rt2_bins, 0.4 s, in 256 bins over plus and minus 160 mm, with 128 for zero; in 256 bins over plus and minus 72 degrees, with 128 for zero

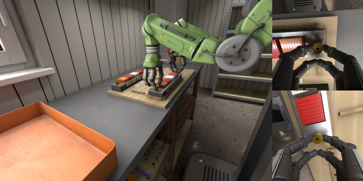R 381 -163 931, 0 0 -100, 98 -20 0, 20, tips 19 -18 147, 18 18 147, -18 7 143, -18 -7 143. L 406 144 930, 0 0 -100, 9 100 0, 19, tips 19 17 147, 18 -18 147, -18 -6 143, -18 7 143. Base. Camera 156 652 1152, 52 -75 -40, -83 -55 -6

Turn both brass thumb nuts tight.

0 134 128 127 128 127 173 202 128 123 129 128 133 129 128 132 128 128 124 128 127 134 128 128 127 173 203 128 133 129 128 122 129 128 124 129 128 132 129 128 128 128
